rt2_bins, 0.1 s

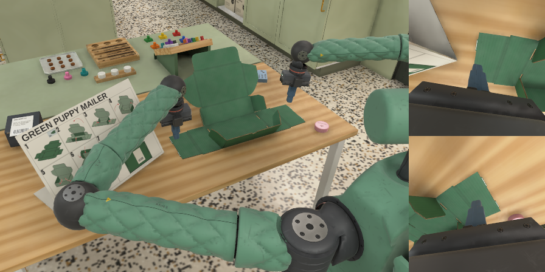R 743 -225 69, -2 13 -99, -36 -93 -11, 0. L 729 295 63, 5 -3 -100, -8 -100 2, 0. Base. Camera -271 667 910, 70 -34 -62, -44 -90 0

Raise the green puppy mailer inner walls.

0 126 120 121 116 127 150 255 127 130 126 130 128 130 255 128 128 128
